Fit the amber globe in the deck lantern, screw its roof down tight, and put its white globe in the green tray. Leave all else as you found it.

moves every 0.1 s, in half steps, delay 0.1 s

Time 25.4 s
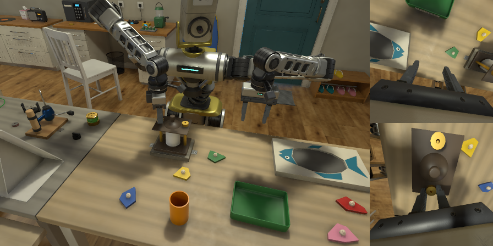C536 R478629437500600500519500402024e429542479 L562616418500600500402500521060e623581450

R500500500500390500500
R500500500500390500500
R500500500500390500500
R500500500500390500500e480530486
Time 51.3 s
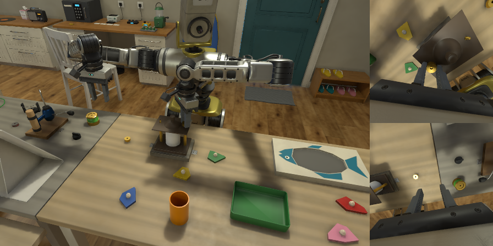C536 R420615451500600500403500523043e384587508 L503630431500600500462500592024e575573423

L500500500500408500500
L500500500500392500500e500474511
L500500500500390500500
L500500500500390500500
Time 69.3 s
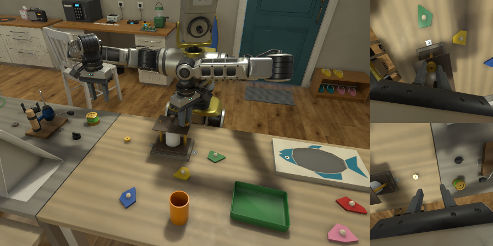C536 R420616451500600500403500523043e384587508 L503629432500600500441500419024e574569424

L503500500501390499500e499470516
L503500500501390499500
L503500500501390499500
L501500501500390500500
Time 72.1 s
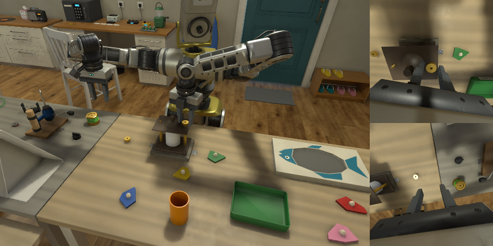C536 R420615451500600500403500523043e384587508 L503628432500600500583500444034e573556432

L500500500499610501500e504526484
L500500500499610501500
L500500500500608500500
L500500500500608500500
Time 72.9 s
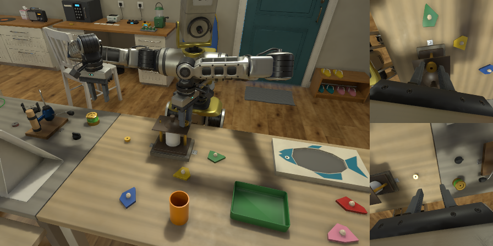C536 R420615451500600500403500523043e384587508 L503628431500600500436500423034e574568425

L500500500500610500500e499518493
L500500500500608500500
L500500500500608500500
L500502500500610500500
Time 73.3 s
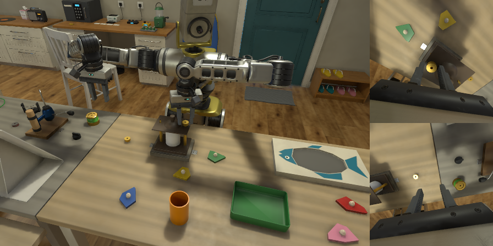C536 R420615451500600500403500523043e384587508 L503628431500600500400500496034e574574423

L500502500500610500500e497518494
L500502500500610500500
L500502500500610500500
L500502500500594500466
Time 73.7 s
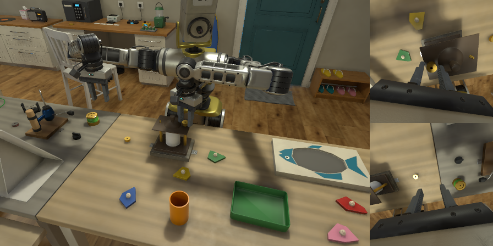C536 R420615451500600500403500523043e384587508 L503629431500600500430500572034e574579421

L500500500500516500500
L500500500499434499500e501482504
L500500500500398500500
L500500500500390500500
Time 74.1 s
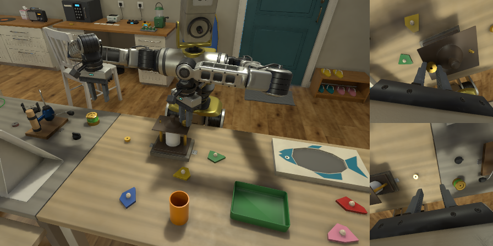C536 R420615451500600500403500523043e384587508 L503629432500600500426500567025e574580421

L500500500500390500500e503474508
L500498500500390500500
L500498500500390500500
L500498500500390500500
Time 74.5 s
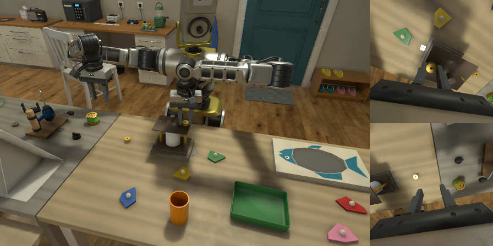C536 R420616451500600500403500523043e384587508 L503629432500600500401500490025e574575422

L500498500501390499500e501474510
L501498499501390499500
L501498499500390500500
L503498500500390500500e499472513
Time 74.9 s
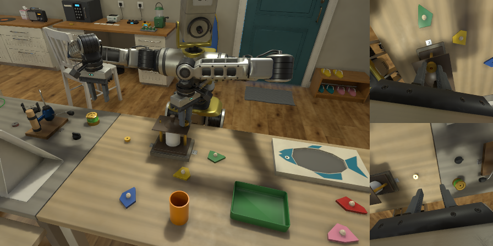C536 R420615451500600500403500523043e384587508 L503629431500600500441500419025e574570424

L501498501501390499500
L501498501501392499500
L501496501501392499500e494470517
L501496501501390499500
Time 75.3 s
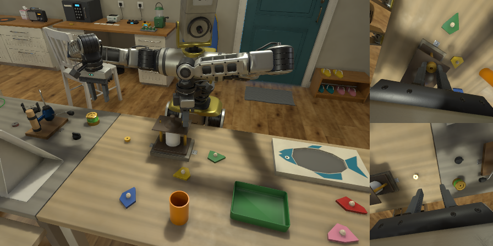C536 R420616451500600500403500523043e384587508 L503629431499600500520500402025e574564427

L501496501501390499500
L501496501501390499500
L501496501501390499500e494466523
L501496501500390500500
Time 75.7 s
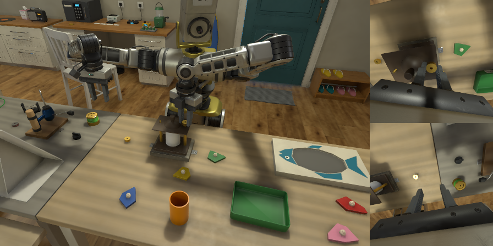C536 R420615451500600500403500523043e384587508 L503629431500600500586500449025e573558430

L501496501500390500500
L501496501500390500500
L500498500500390500500e487464530
L500498500500392500500
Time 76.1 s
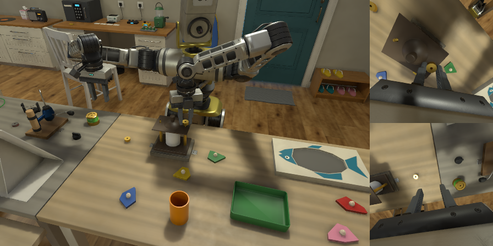C536 R420615451500600500403500523043e384587508 L503628431500600500595500530025e571551436

L500498500500392500500
L500500500501390501500
L500500500501390501500
L500498500500398500500
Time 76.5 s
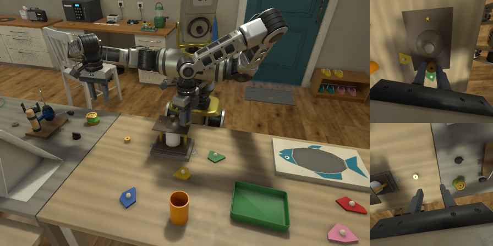C536 R420615451500600500403500523043e384587508 L503628431499600500541500591025e568543443

L500498500500438500500
L500500500500480500500
hold
hold
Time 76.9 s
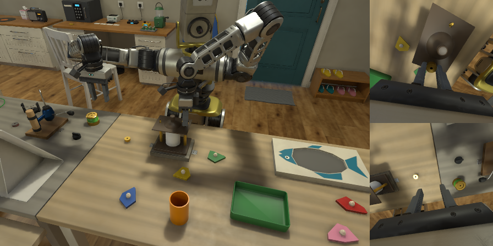C536 R420615451500600500403500523043e384587508 L503628431500600500504500600025e565539448

R516500496 L499486501500502500500
R537500491 L501472501500506500500
R566500484e511478458 L508470497500518500500
R592500478e521468436 L517478494500534500500
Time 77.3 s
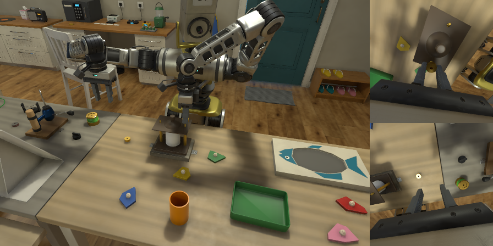C536 R425616450500600500403500523043e385586505 L503624432500600500508500600025e566539449

R609500473e532466419 L534502491500550500500
R616502471e544466411 L554528488500564500500
R620500473e553464409 L571544486500580500500
R620500473e563466411 L581552481500592500500
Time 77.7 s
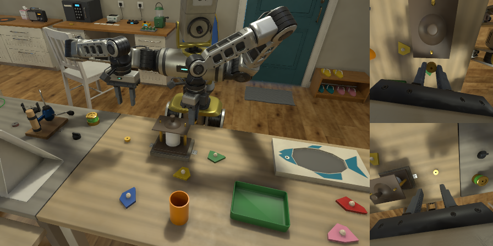C536 R450616444500600500403499523043e392579488 L512627429499600500549500587025e575542445

R619500471e575470413 L585556480500598500500e590570469
R619502471e582474420 L586556481499600499500e595582473
R614502473e586476430 L586554481499602499500e595592484
R600500476 L585554483499602499500e592596498
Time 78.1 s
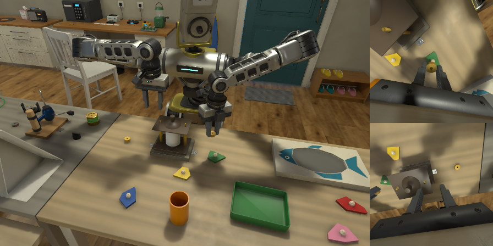C536 R476616438499600500403499523043e408571469 L531639425500600500595500531025e595557438

R572500481 L583556481500600500500e588590514
R544500490 L581554481500596500500e579586525
R518500496 L569546484499584499500e560568528
R506500497 L554540488499566499500
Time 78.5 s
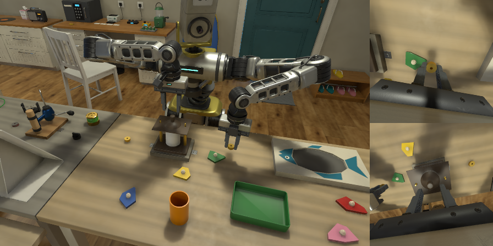C536 R490616435499600500403499523043e423568460 L549651421500600501591501459025e615577441

L530540493500546500500
R500500500 L511540497500528500500e508532500
L503532500500514500500
L500522500
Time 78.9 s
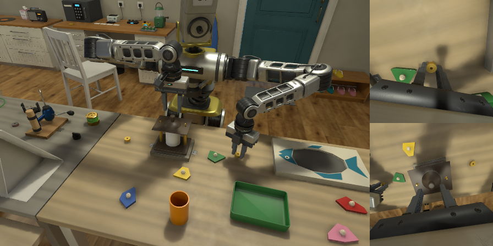C536 R490616434500600500403500523043e423568459 L555660420500600501574500433025e620586444

L499512499
L499504499500500500517
hold
hold
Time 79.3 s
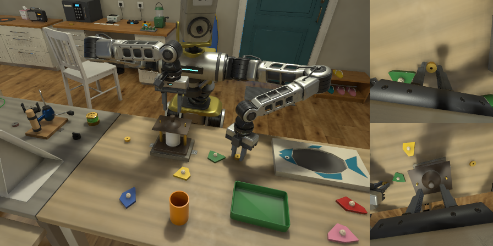C536 R490616434500600500403500523043e423568459 L555662420500600501573500432040e620588443

hold
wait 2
L500496500
L500482500
L500464500500504500500
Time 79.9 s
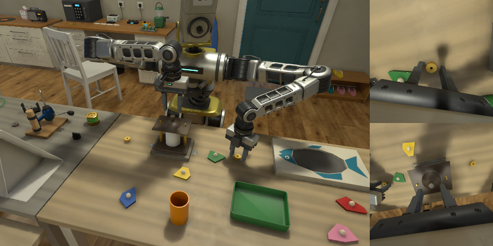C536 R490616434500600500403500523043e423568459 L555662420500600501574500432042e620588443

L504432499500518500500
L508402497500534500500
L516386496500548500500
L520380494500554500500e509470523
